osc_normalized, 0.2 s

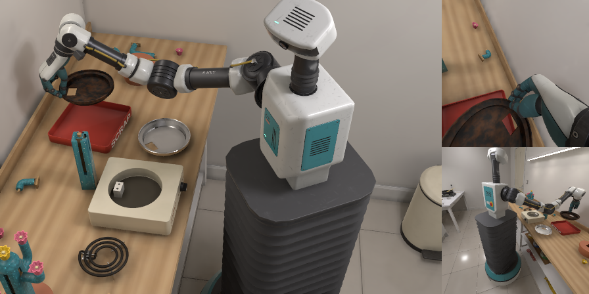R 552 -546 187, -14 -3 -99, 98 11 -14, 0, tips 15 42 124, 24 53 125, 7 53 125, -10 43 56, -22 42 51. Base. Camera 608 904 1282, -28 -66 -70, -93 37 3

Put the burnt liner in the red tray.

[-0.001, -0.004, -0.255, 0.000, 0.000, 0.000, 1.00, 0.000, 0.000, 0.000, 0.000, 0.000, 0.000, 0.000, 0.000, 0.000, 0.000, 0.000, 0.000, 0.000, 0.000, 0.000, 0.000, 0.000, 0.000]
